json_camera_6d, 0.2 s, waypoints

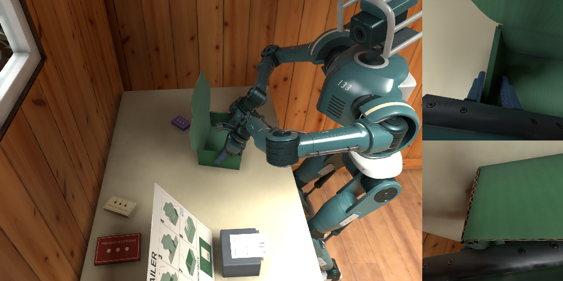R 72 -78 1533, -50 45 74, -17 79 -59, 29. L 31 66 1356, -52 62 59, 20 -58 79, 29. Base. Camera 1023, -2 -73 -69
{"right": {"position": [0.072, -0.078, 1.533], "rotation": [0.848, 0.424, 0.317, -0.172, 0.787, -0.593], "gripper": 0.029}, "left": {"position": [0.031, 0.066, 1.356], "rotation": [-0.830, -0.528, -0.179, 0.198, -0.579, 0.791], "gripper": 0.029}, "base": [0.000, 0.000, 0.000]}

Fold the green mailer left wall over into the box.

{"right": {"position": [0.072, -0.067, 1.547], "rotation": [0.834, 0.440, 0.334, -0.185, 0.792, -0.581], "gripper": 0.029}, "left": {"position": [0.027, 0.093, 1.367], "rotation": [-0.796, -0.573, -0.196, 0.189, -0.543, 0.819], "gripper": 0.020}, "base": [0.000, 0.000, 0.001]}
